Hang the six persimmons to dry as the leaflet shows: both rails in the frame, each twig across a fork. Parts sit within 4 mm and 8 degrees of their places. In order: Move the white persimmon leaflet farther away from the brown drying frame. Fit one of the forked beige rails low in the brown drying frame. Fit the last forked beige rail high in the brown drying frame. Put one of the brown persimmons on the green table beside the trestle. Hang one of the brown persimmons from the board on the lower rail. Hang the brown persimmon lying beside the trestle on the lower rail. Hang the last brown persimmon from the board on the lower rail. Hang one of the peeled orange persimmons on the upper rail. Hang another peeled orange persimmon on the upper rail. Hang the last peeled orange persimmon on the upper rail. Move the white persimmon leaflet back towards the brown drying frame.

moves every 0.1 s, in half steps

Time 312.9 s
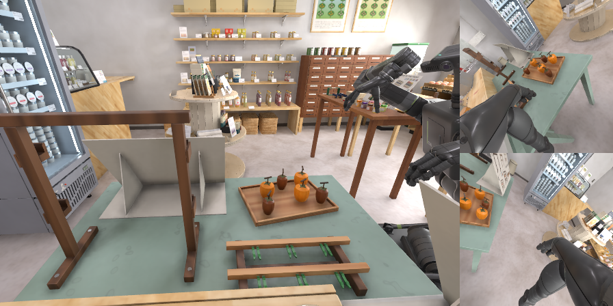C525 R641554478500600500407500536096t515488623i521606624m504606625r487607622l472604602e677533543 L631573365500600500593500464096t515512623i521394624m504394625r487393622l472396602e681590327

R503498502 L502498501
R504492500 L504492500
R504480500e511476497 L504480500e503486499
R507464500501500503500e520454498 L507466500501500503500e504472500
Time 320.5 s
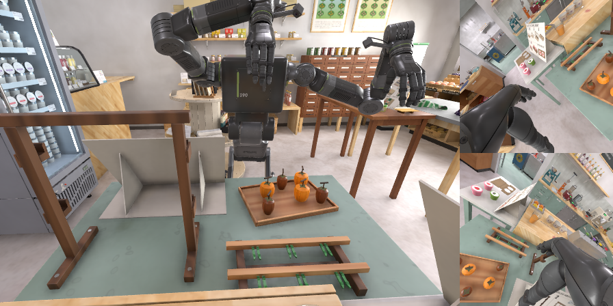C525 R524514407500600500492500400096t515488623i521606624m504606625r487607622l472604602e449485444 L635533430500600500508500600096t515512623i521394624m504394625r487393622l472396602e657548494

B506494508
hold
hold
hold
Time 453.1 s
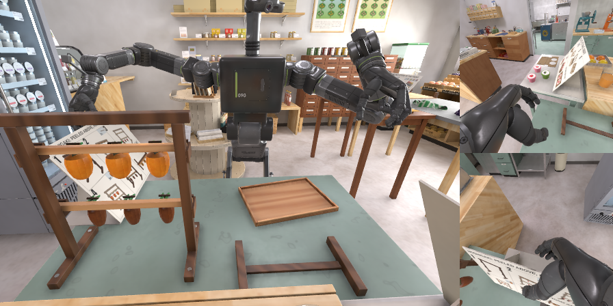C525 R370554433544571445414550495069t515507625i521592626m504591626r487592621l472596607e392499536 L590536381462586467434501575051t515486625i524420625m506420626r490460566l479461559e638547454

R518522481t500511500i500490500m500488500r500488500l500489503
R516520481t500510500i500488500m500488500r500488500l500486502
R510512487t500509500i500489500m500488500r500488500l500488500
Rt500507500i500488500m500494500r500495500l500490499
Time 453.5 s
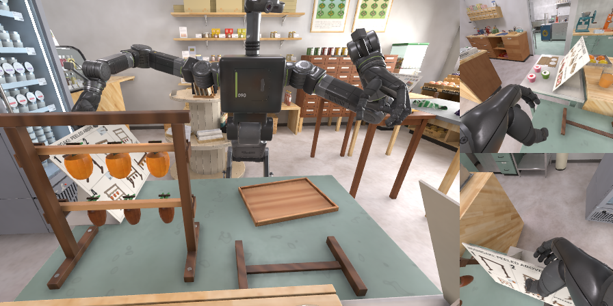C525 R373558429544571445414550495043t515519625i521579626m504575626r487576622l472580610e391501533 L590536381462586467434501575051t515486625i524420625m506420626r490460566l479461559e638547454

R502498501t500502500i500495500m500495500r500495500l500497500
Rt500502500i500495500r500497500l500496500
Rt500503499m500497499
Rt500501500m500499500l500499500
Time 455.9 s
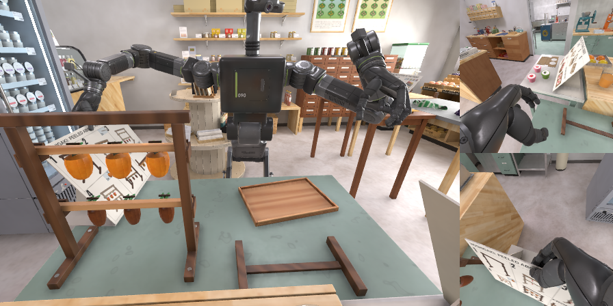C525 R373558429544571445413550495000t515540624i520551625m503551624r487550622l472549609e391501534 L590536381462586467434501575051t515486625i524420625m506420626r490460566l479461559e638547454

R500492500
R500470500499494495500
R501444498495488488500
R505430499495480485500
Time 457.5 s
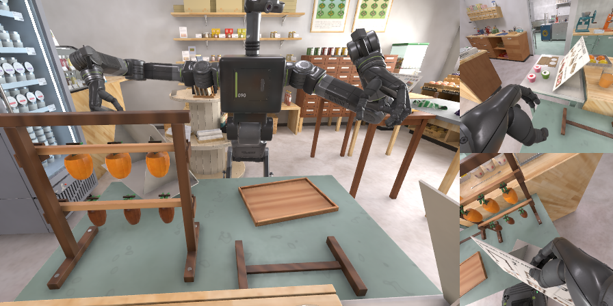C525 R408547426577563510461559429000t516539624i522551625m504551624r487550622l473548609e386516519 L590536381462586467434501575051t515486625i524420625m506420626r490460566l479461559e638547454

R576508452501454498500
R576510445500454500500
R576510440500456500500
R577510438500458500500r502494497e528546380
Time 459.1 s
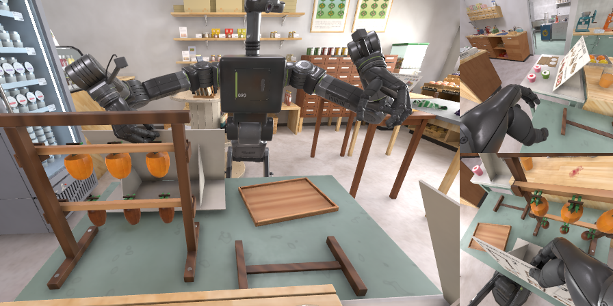C525 R442553400552563558518559421000t516539624i522551625m504551624r488550622l473548609e403535464 L591536381462586467434500575051t515486625i524420625m506420626r490460566l479461559e638547454

R501496503502500501500
Rm501495498
hold
hold
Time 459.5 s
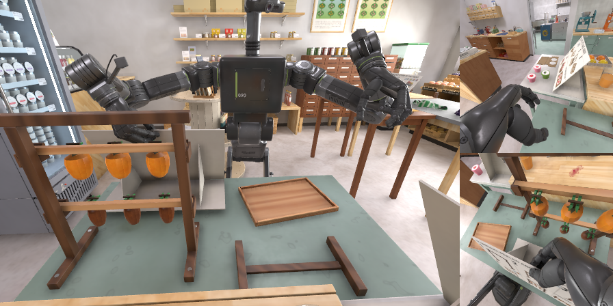C525 R442553400552563558518559421000t516539624i522551626m505551624r488550622l473548609e403535464 L591536381462586467434500575051t515486625i524420625m506420626r490460566l479461559e638547454

R500510500504500498500
R500524500506498497500
R500528500
R500518500
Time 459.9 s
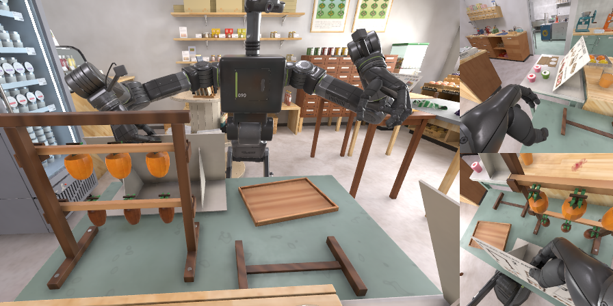C525 R442557400552560561519561423000t516539624i522551625m505551625r488550622l473548609e404537464 L591536381462586467434500575051t515486625i524420625m506420626r490460566l479461559e638547454

R500508500
R501500503
hold
R501496503502500501500
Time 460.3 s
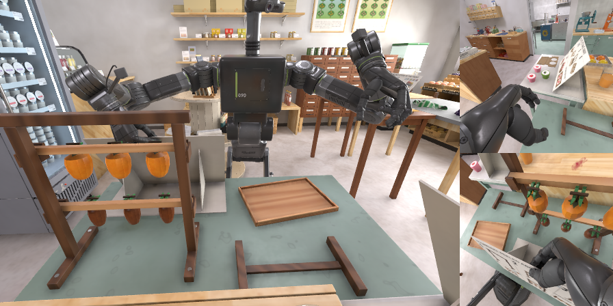C525 R442558400552560560519561423000t516539624i522551626m505551625r488550622l473548609e404537464 L591536381462586467434500575051t515486625i524420625m506420626r490460566l479461559e638547454

Rt505537479m500496498r500494497l501499500
hold
R501498503500500500500t502520492i498488495m500498499r500497498l501500500
R501496503499502497500t500499500i500499500m501500500r501500500l499500500
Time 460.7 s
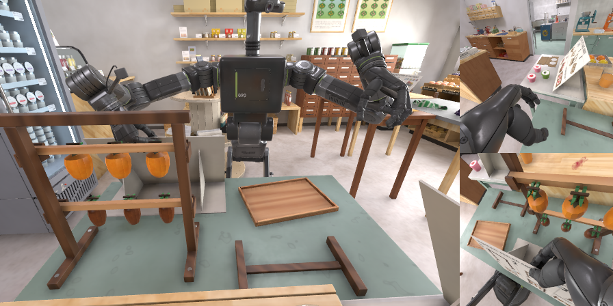C525 R442559400552560561519561423000t515539624i521552626m504552625r487550621l474548609e404537464 L591536381462586467434500575051t515486625i524420625m506420626r490460566l479461559e638547454

Ri500501500m500501500r501501500l499502500
Rt500499500i501502500m500502500r501502500
R500498500t500499500m500502500r500503500l500503500
R500498500501498503500t500498500i500502500m500503500r500503500l500503500
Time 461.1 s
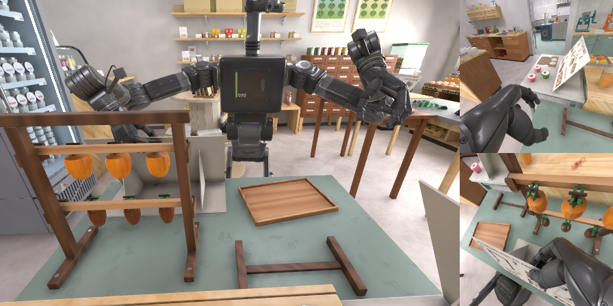C525 R442558400553560560519561423003t515536624i522555626m505554625r488553622l473550609e404537464 L591536381462586467434500575051t515486625i524420625m506420626r490460566l479461559e638547454

R494490494t500493500i500513500m500508500r500511500l499514501
R483476481t500488500i500515498m500514500l499518501
R472466472t500484500i500518499m500515500r500514500l499520500
R470460469m499513501r499515500l500514500
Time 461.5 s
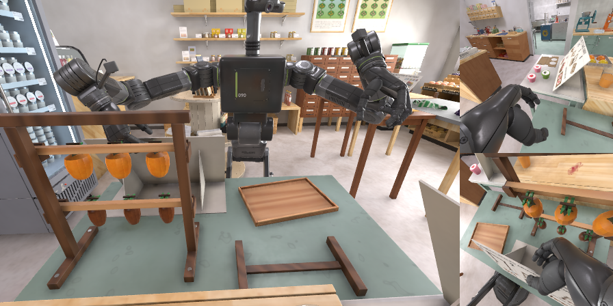C525 R438554395552560561519561423033t515522625i522572625m505569625r488567622l471570610e407534460 L591536381462586467434500575051t515486625i524420625m506420626r490460566l479461559e638547454

R471452486495506501500t500494500i499506501r499511500l501510499
R478442517487516502500l501505500
R481432549480524502500
R485430565476528502500m500501500e433494595
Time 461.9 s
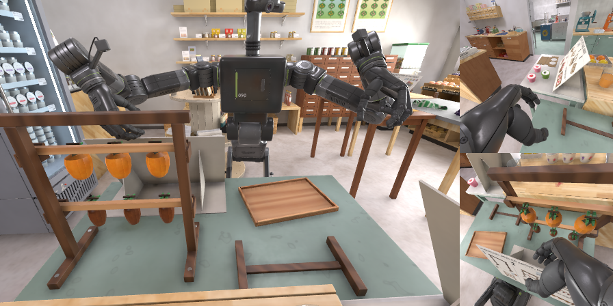C525 R434542399557566548509554416041t515519624i521575626m504574626r487575622l472578609e402531464 L591536381462586467434500575051t515486625i524420625m506420626r490460566l479461559e638547454

R490436566478526501500e442486591
R494448554483522502500
R498464536488516500500
R500482516
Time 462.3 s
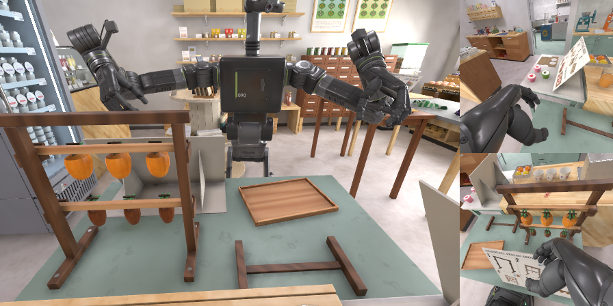C525 R433534408563571532496543410042t515519624i521575626m504575626r487575622l472578609e393529480 L591536381462586467434500575051t515486625i524420625m506420626r490460566l479461559e638547454

hold
hold
hold
hold
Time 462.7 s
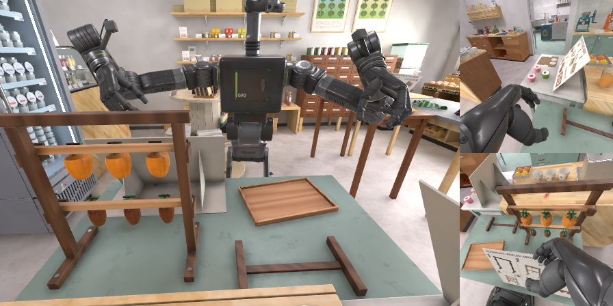C525 R433534407563571532496544410042t515519624i521575626m504575626r487575622l472578609e392528481 L591536381462586467434500575051t515486625i524420625m506420626r490460566l479461559e638547454

hold
hold
hold
hold
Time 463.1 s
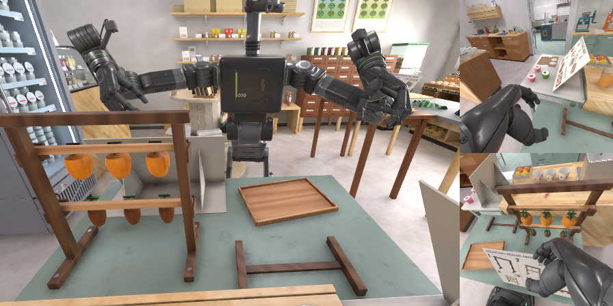C525 R433534407563571532496544410042t515519625i521575626m504575626r487575622l472578609e392528481 L591536381462586467434500575051t515486625i524420625m506420626r490460566l479461559e638547454

hold
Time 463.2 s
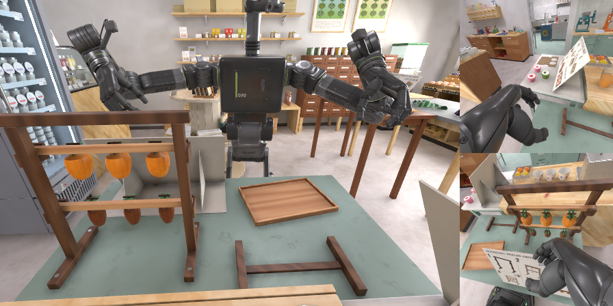C525 R433534407563571532496544410042t515519624i521575626m504575626r487575622l472578609e392528481 L591536381462586467434500575051t515486625i524420625m506420626r490460566l479461559e638547454

hold
hold
hold
hold
hold
hold
hold
hold
hold
hold
R501496503
hold
hold
R501498503
done
